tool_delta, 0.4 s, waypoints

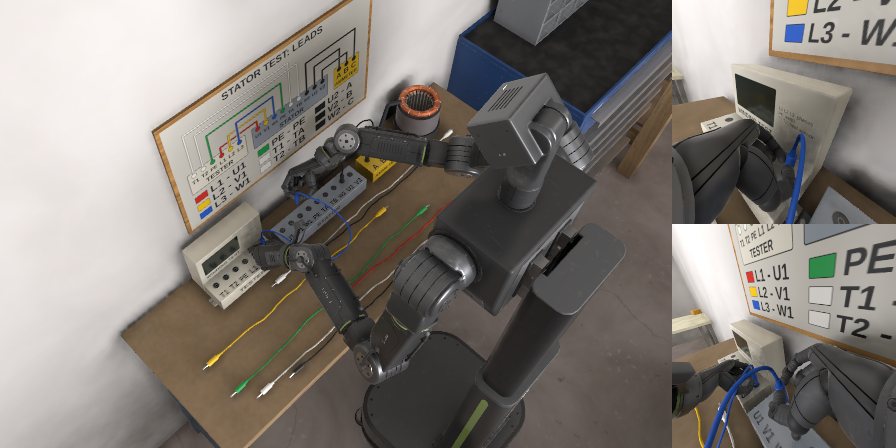R -94 1390 936, -18 70 -69, -97 0 26, 2, tips 16 28 91, 18 48 92, 6 38 53, -8 36 47, -19 35 43. L -181 1478 855, -21 69 69, 96 0 29, 1, tips 17 -29 90, 16 -48 91, 5 -38 53, -9 -36 47, -18 -35 43. Base. Camera 2383, 0 85 53, 100 -1 0

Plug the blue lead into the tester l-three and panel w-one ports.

R499501500500500500498t501513493i500489493m500500500r500500500l500500500 L502500499500500500501t500502500i500499500m500500500r500500500l501501501 B500500500
